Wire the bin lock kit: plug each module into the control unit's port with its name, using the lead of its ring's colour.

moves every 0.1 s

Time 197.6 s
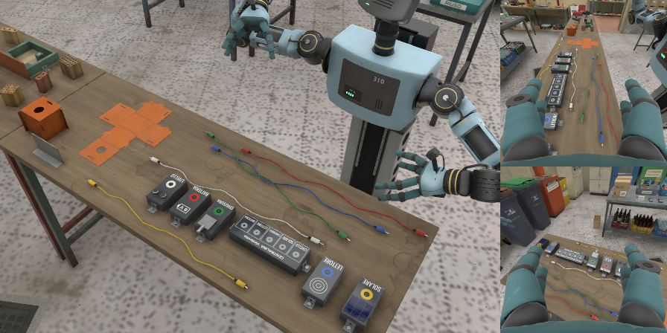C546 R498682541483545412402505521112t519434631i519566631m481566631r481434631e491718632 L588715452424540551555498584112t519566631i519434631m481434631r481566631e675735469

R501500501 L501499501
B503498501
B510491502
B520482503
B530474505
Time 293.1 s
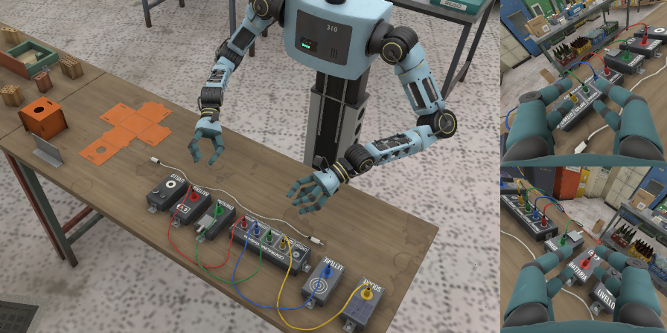C546 R462762515493542409407464490030t518477631i519523631m481523631r481477631e477749640 L533762469419541458471534590030t519523631i519477631m481477631r481523631e644740529

R478499518517494511500 L506498502497509477500
R477499518517494511500 L506499502497509477500
R477500519516494511500 L506500501497509478500
R477501519517494510500 L506500501497508478500
R476501520517494510500 L506501501497507477500
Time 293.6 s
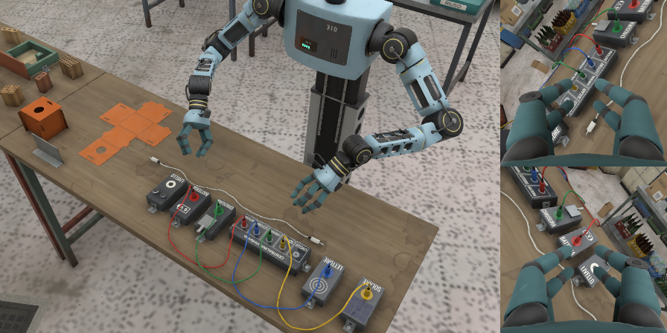C546 R452763522493561421415455472030t518477631i519523631m481523631r481477631e466740641 L536763469431564465496544590030t519523631i519477631m481477631r481523631e643733520

R475501520518494511500 L506501501497507477500
R475502520518494511500 L507503501497507477500
R474504521518493511500 L507504502497507477500
R473505521519493511500 L508505502496506477500
R472506523520493511500 L508506502496506477500
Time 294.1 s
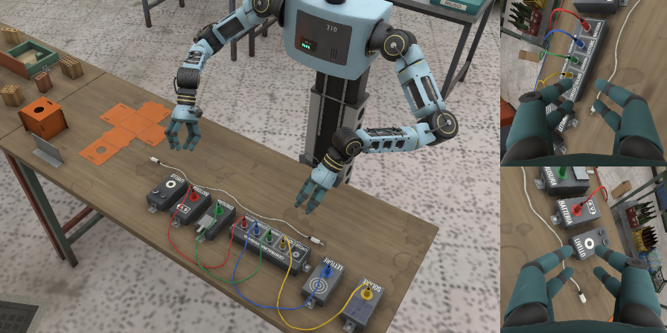C546 R441765531489578439426452453030t518477631i519523631m481523631r481477631e459732640 L539765469452582468519546587030t519523631i519477631m481477631r481523631e636730514

R472507523520493511500 L509508501496506478500
R472510524520493511500 L509510501497505479500
R472513524520494511500 L509513501497504481500
R472518525518494510500 L510518501498503484500
R472523525515495509500 L511522501498503487500
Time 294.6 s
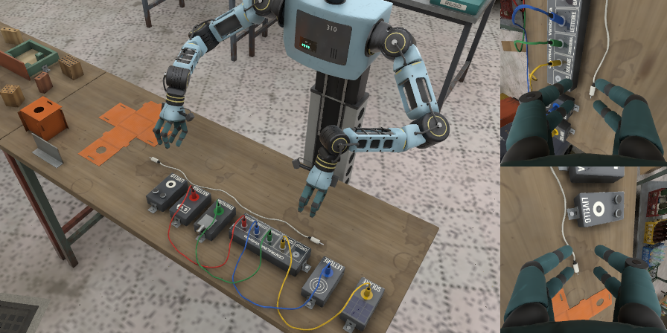C546 R429770541480590461439458433030t518477631i519523631m481523631r481477631e456728637 L543770469475591466538541583030t519523631i519477631m481477631r481523631e629729511

R474528522510497506500 L510528501499502492500
R479531519506499504500 L509531501
R487529512 L506529501
R494524507 L504524501
R498515503 L502516501
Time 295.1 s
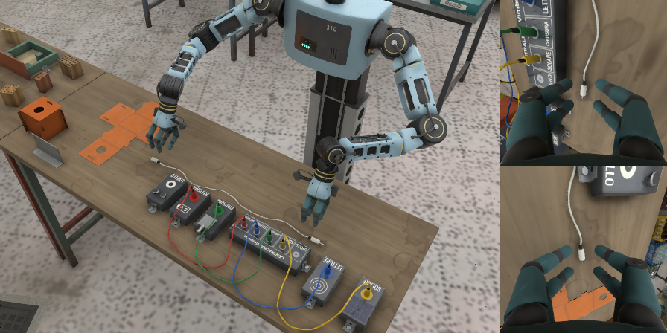C546 R421782548476592469443461428030t518477631i519523631m481523631r481477631e456728638 L546781470482592466543539582030t519523631i519477631m481477631r481523631e629732512

R500509502500500500500 L501509501500500500500
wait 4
L501500500
hold
hold
hold
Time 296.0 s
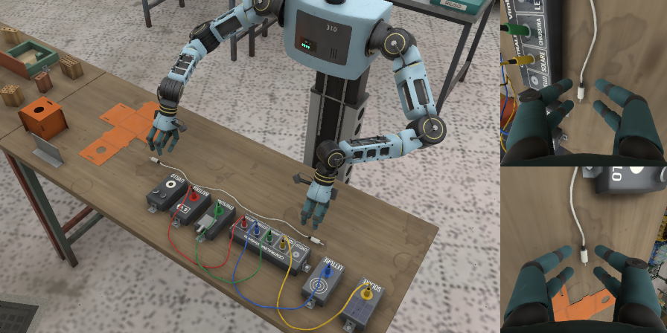C546 R421784548476592469443461427030t518477631i519523631m481523631r481477631e456729638 L546784469482592466543539582030t519523631i519477631m481477631r481523631e629733513

R499503497504498497500 L500503497505501497500
R498507493508497493500 L498507493510502495500
R497510490512496490500 L497510489514504493500
R496511489513496489500 L497512489515504493500
R497511490514495490500 L497512490515504492500
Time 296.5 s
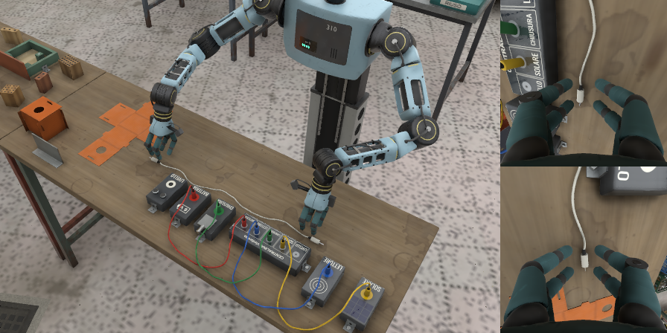C546 R419787546486597479443475422030t518477631i519523631m481523631r481477631e457729628 L545787467487597479548525584030t519523631i519477631m481477631r481523631e622732511

R498510492513495490500 L498511492515504492500
R498510494513495490500 L498511493515504492500
R498511495513496490500t500504500i500495500m500495500r500504500 L499511494514504493500t500496500i500505500m500505500r500495500
R500512497509497493500 L499513497510503495500
R501513499t500504500i500495500m500495500r500504500 L500513499i500505500m500505500
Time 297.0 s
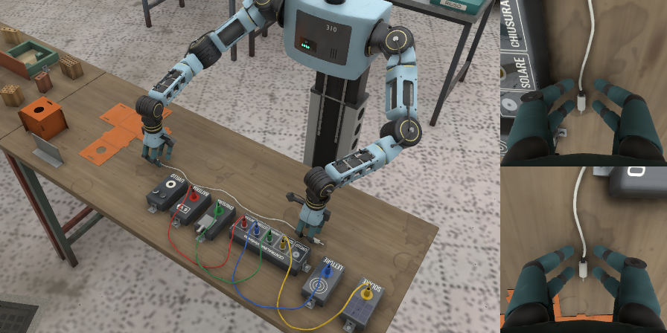C546 R418793543502600497446498416024t518480631i519520631m481520631r481479631e459725608 L544793464497600500554502584025t519521631i519480631m481480631r481520631e608730508

R502511501t500504500i500495500m500495500r500504500 L501511501t500496500i500505500m500505500r500495500
R501508502t500504500i500495500m500495500r500504500 L502507502i500505500m500505500r500495500
R501504502t500504500i500495500m500495500r500504500 L501505502t500496500i500505500m500505500
R501503501t500504500i500495500m500495500r500504500 L501504501t500496500i500505500m500505500r500495500
Rt500504500i500495500m500495500r500504500 Li500505500m500505500r500496500
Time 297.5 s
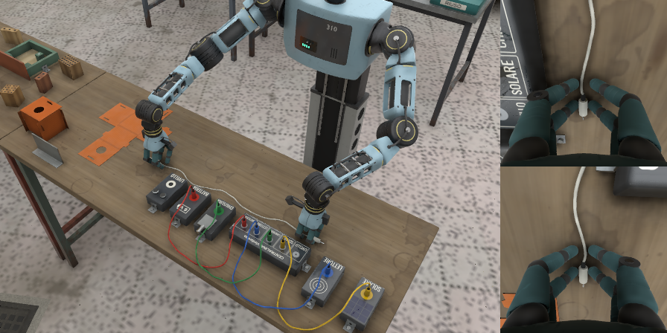C546 R419795543502600498447499415012t518485631i519514631m481514631r481484631e460725606 L544795464498600501554501584013t519515631i519486631m481485631r481515631e607731509

R501503500t500504500i500495500m500495500r500504500 Lt500496500i500505500m500505500r500496500
Rt500504500i500495500m500495500r500504500 Lt500496501i500505500m500500499r500501500
Rt500504500i500495500m500499500r500499500 Li500505500m500499500
Rt500504500i500495500m500500499 Lt500496500i500505500
Rt500505500i500495500 Lt500495500i500505500
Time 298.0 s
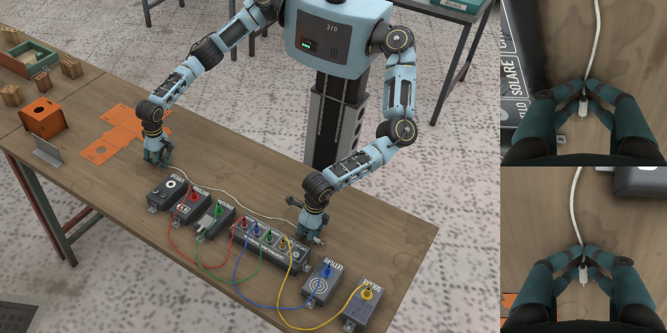C546 R418795543502600498447499415000t518491631i519508631m481513631r481485631e461725605 L544795464498600501554500584002t519510631i519493631m481486631r481514631e606731509

Rt500505500i500494500 Lt500494500i500506500
Rt500505500 L501504501
Rt500506499i500493499m500501500 Lt500493499i500507499
Ri500495498 Lt500495499i500504499m500501500
Rt500509496i500487494m500491497r500509497 Lt500491496i500513494m500510497r500491497
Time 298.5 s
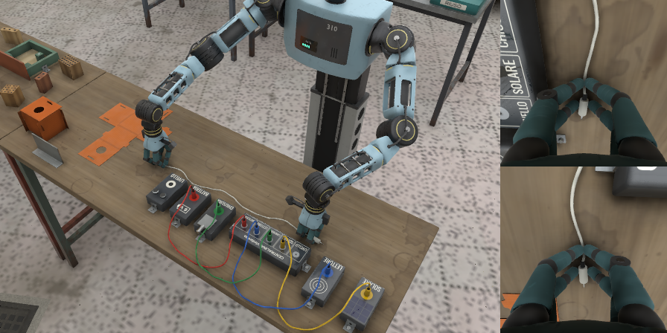C546 R418795543502600497447499415000t518493633i519507633m481514631r481484631e461725605 L544795464497600501554501584000t519509633i519493633m481485631r481515631e606731509

Rt500514493i500479489m500483493r500517493 Lt500485492i500521488m500518492r500482492
R501504501501500500500t500518490i500473484m500477489r500522489 Lt500481490i500527484m500523489r500477489
Rm500479490r500521490
hold
hold
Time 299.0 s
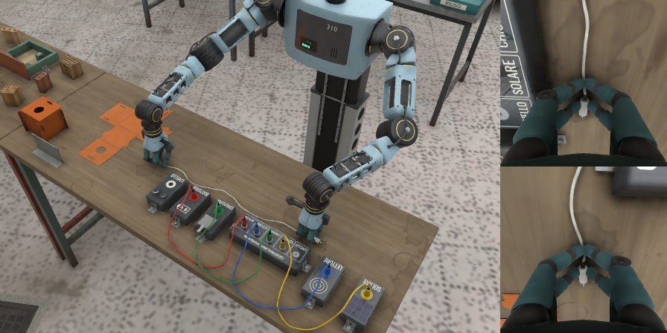C546 R418795543502600498447499415000t519494632i519507632m481511630r481487630e461725605 L544795464497600501554500584000t519508632i519494632m481489630r481513630e606731509

R502494501 L501495501
R502482501t500516491 L501483501
R502467500499501499500 L501468500500499502500e509490493
R503454500497502498500 L501454499500497505500
R504447499493504496500 L502447499501494509500
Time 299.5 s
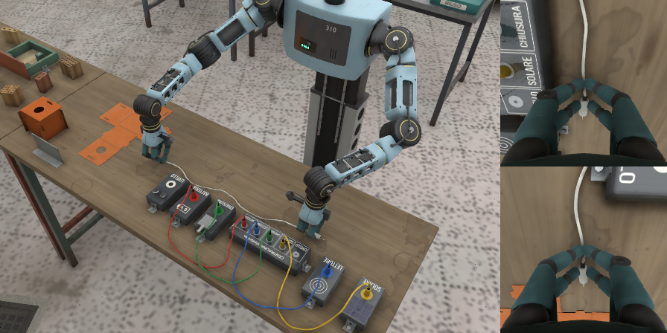C546 R419787542503600497446499416000t519495631i519506632m481510630r481487630e458724609 L544787463496600501553501584000t519508632i519494632m481489630r481513630e610729507

R505445498489506495500 L502445498501492513500
R505447496485509493500 L501447496502490517500
R506450494483510492500e490495522 L501451494501488519500
R507452493482511492500 L501453494501487520500
R508454492481512492500 L501454494500487520500
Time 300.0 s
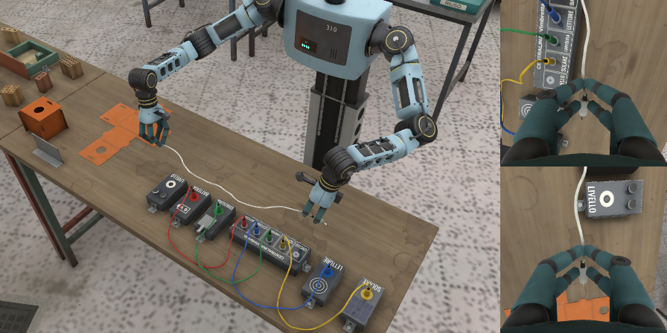C546 R421766539510597477436488424000t519495631i519506632m481510630r481487630e454722618 L544766462473596500539511591000t519508632i519494632m481489630r481513630e620726506

R510455491480512492500 L501454493500487520500
R511456490480512492500 L500456493500487520500
R512457488480513492500 L500457491499486519500
R513458487480513493500 L499459491499486518500e516497503
R514460485480513493500 L499460491499487518500
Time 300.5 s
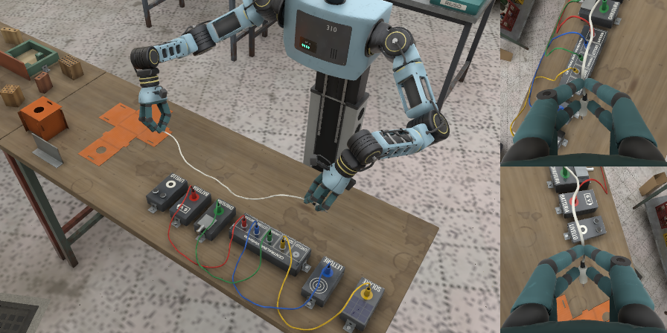C546 R425747534513585449422477442000t519495631i519506632m481510630r481487630e453724627 L543747458448585492516519597000t519508632i519494632m481489630r481513630e628725508

R516461483481513494500 L498461490498487518500
R516462481481513494500 L497462489498487518500
R515464479481514494500 L495464486498487517500
R512466476480514494500 L492466483498487517500
R510469472480514494500 L489469480498487517500
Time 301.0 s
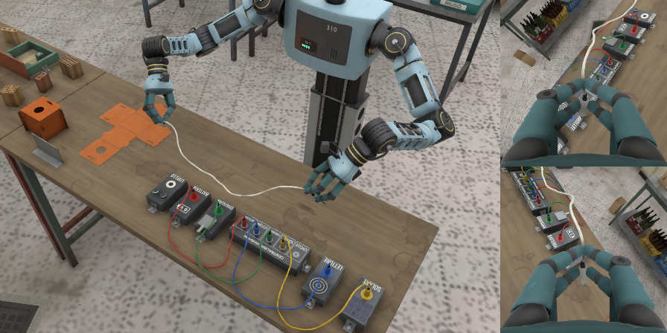C546 R431731525507567426410471466000t519495631i519506632m481510630r481487630e455728629 L540731452432570478493523597000t519508632i519494632m481489630r481513630e631725509

R505474468480514494500 L486474476498486517500
R501479464480514494500 L482479473497486517500
R495487462480514494500 L479487469497486518500
R490494460481514494500 L476494467497487518500
R485502460481514494500 L475502466498487519500
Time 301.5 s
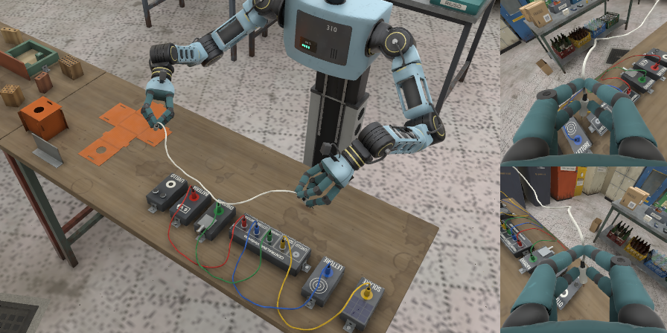C546 R430723510495544410404474493000t519495631i519506632m481510630r481487630e460733622 L532723440422551463469521593000t519508632i519494632m481489630r481513630e625728508

R482508461481514494500 L474508466498487519500
R480515464480514495500 L475515467498486520500
R481521468481514495500 L477521471497486520500
R490529481481514495500 L485528484497487521500
R500534496482513494500 L496533499497488521500
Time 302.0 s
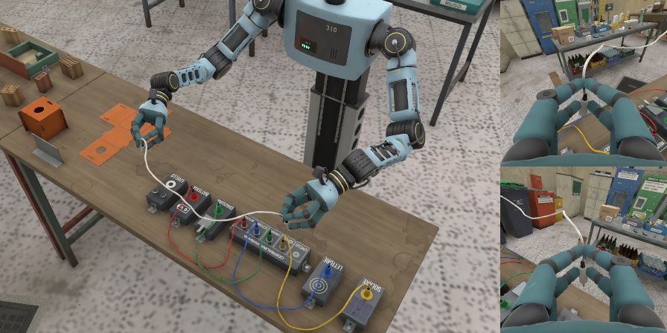C546 R422728494480519404403484517000t519495631i519506632m481511630r481487630e469740612 L522728426420527447448511585000t519508632i519494632m481489630r481513630e614735512

R512534514483512494500 L509534516498488522500
R519529527483511494500 L519529528498488522500
R525526536485510495500 L526526537498490521500
R526526540486509496500 L529526541498491519500
R528532542490506497500 L530532542499494515500
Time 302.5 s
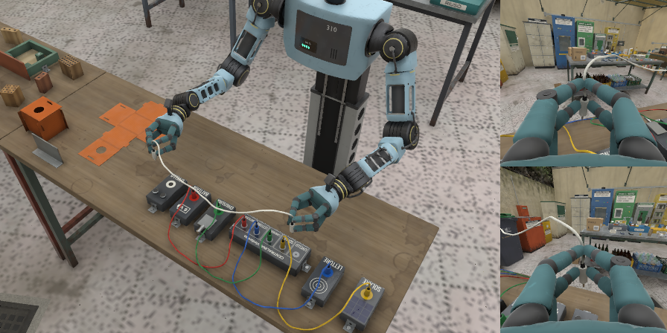C546 R429740504466499406406498534000t519495631i519506632m481510630r481487630e485753622 L529740436424502435435495575000t519508632i519494632m481489630r481513630e619751531

R527539540493504498500 L527539541499496510500
R521548530 L520548531500498506500
R513554517 L511554519
R503554504 L503554505
R496548496 L498548495
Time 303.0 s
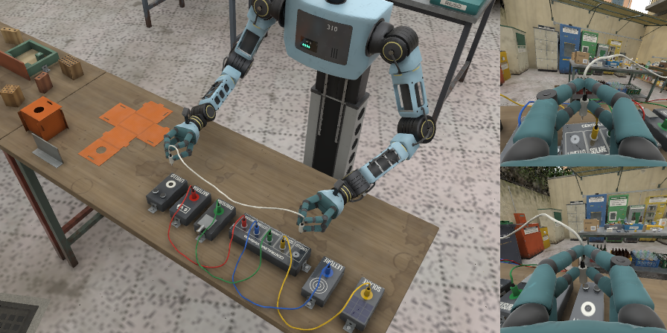C546 R437759515462494408407502538000t519495631i519506632m481510630r481487630e486754636 L537759447427494432433488573000t519507632i519494632m481489630r481513630e633750535

R493535493 L496534491
R494522494 L495522492
R496512496 L497512495
R497507498 L498506497500500499500
R498503498 L499503499
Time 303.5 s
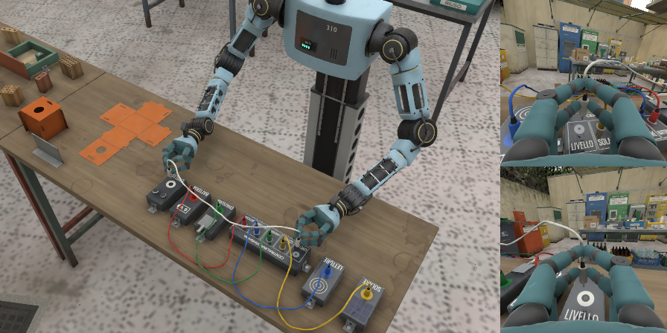C546 R434769512462494408407502538000t519495631i519506632m481510630r481487630e479751633 L535770444427494432433489573000t519507632i519494632m481489630r481513630e630747529

L499501499
R500500499500500499500
hold
R501499501
hold
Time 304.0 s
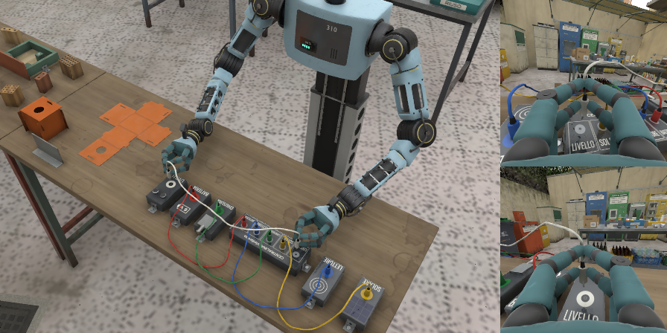C546 R434770512462494408407503538000t519495631i519506632m481510630r481487630e478751632 L535770443427495432432489573000t519507632i519494632m481489630r481513630e629747528

hold
hold
hold
hold
R500504502 L500504501
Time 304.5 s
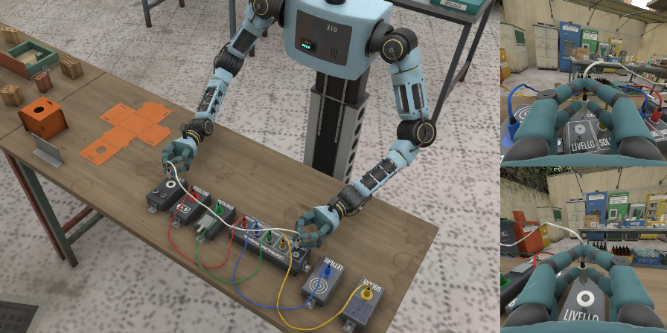C546 R434770512462494408407503538000t519495631i519506632m481510630r481487630e478751632 L535770443427495432432489573000t519507632i519494632m481489630r481513630e629747528

R499509502 L500509500499500500500
R499512503 L499512500499500499500
R499511502 L499512500
R500510502 L500511501
R500508502 L500509501
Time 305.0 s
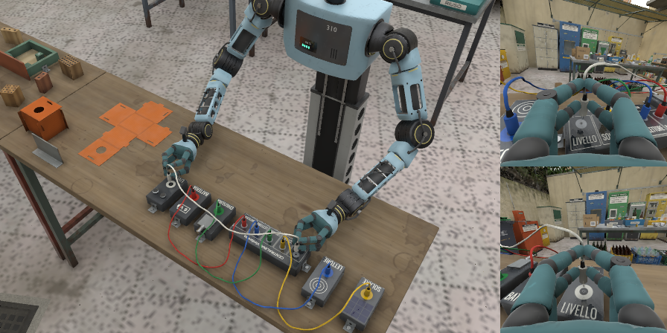C546 R433774512462494408407503538000t519495631i519506632m481510630r481487630e477750631 L534775443427495432432490573000t519507632i519494632m481489630r481513630e627747527

R501508502 L500508501
R500508501 L500508501
L501506501
L501503501
R501501501500499500500
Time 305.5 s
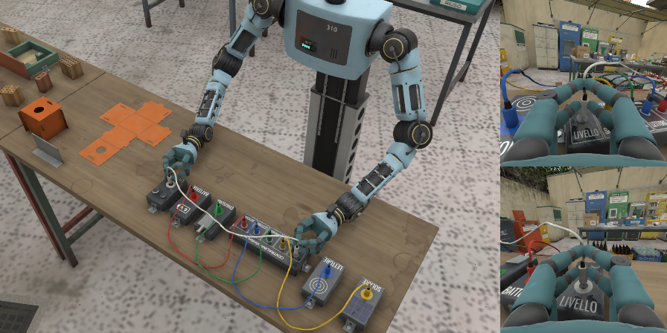C546 R433777512462494408407503537000t519495631i519506632m481510630r481487630e477750630 L534777443427495432432490573000t519507632i519494632m481489630r481512630e626747527

hold
hold
hold
R500502501t500522486i500465476m500471482r500530483 L500502501t500476485i500535475m500530481r500470482
R500504500t500526482i500461469m500466476r500535477 L500503501t500472482i500540469m500535476r500465476
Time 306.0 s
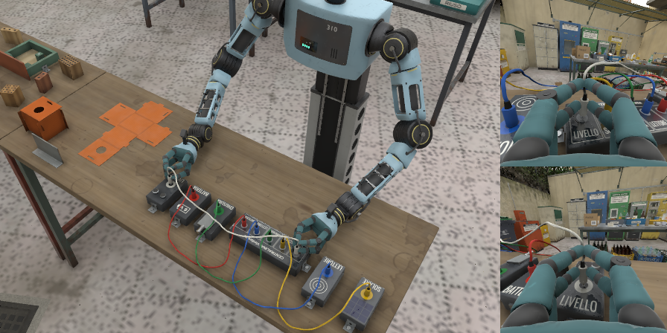C546 R433777512463494407407503537000t519495631i519506632m481510630r481487630e476749630 L534778443427495432432490573000t519507632i519494632m481489630r481512630e626747527

R500506500i500460469 L500506500i500540468r500464476
R500507500m500466476 L499507500m500535475
R500507500 L499508500
R500508500 L499508500
R500509499 L499509500
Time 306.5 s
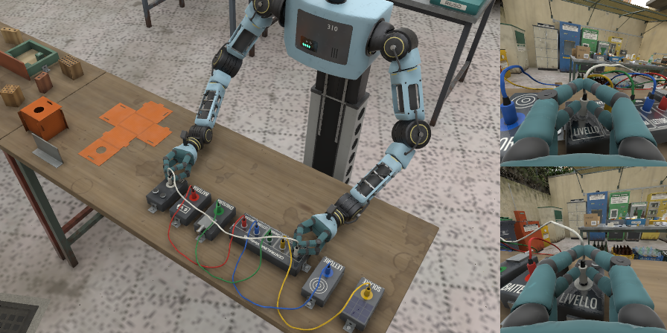C546 R434779512463493407407503537000t519495631i519506632m481510630r481488630e476749628 L534779443427494432432490573000t519505630i519495632m481489630r481512630e624747526

R499510499 L499510499
R499510499 L499510499
R499510500 L499510500
R499511499 L499511499
R499510499 L499510499
